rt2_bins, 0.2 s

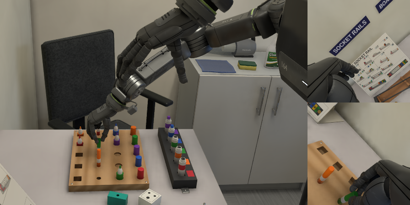R 611 -205 83, 0 0 -100, 99 11 0, 6, tips 12 28 105, 20 46 106, 6 46 106, -8 34 55, -18 33 50. L 529 266 486, 0 0 -100, -100 0 0, 81, tips 13 10 103, 18 -89 104, 3 -90 105, -11 -90 102, -24 -88 86. Base. Camera 621 836 720, -15 -89 -43, -99 13 7

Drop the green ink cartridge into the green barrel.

0 128 128 129 128 128 128 248 128 128 128 128 128 128 128 128 128 128 128 127 128 128 128 128 128 128 128 128 128 0 128 128 128 128 128 128 128 128 128 128 128 128 128 128 128 128 128 128
